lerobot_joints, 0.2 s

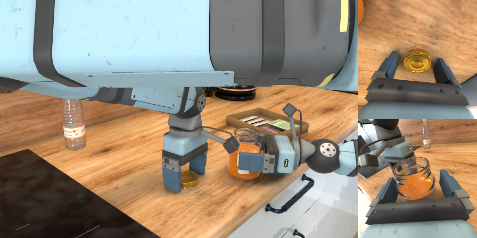R joints 46 -9 -82 74 -89 1 -47, 463 362 55, 17 99 0, 99 -17 0, 94. L joints 78 83 -102 117 77 -69 88, 425 496 14, 0 0 -100, -78 63 0, 82. Torso joints 337. Camera -207 532 366, 94 -3 -33, -3 -100 1
{"right_j1.pos": 45.8, "right_j2.pos": -9.0, "right_j3.pos": -82.2, "right_j4.pos": 73.8, "right_j5.pos": -89.2, "right_j6.pos": 0.8, "right_j7.pos": -46.9, "right_grip.pos": 100, "left_j1.pos": 77.7, "left_j2.pos": 83.5, "left_j3.pos": -102.2, "left_j4.pos": 117.3, "left_j5.pos": 76.9, "left_j6.pos": -69.3, "left_j7.pos": 87.7, "left_grip.pos": 87, "t1.pos": 336.7}

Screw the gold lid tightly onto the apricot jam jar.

{"right_j1.pos": 45.8, "right_j2.pos": -9.0, "right_j3.pos": -82.2, "right_j4.pos": 73.9, "right_j5.pos": -89.2, "right_j6.pos": 0.8, "right_j7.pos": -46.9, "right_grip.pos": 57, "left_j1.pos": 77.7, "left_j2.pos": 83.5, "left_j3.pos": -102.2, "left_j4.pos": 117.3, "left_j5.pos": 77.0, "left_j6.pos": -69.3, "left_j7.pos": 87.7, "left_grip.pos": 45, "t1.pos": 336.7}
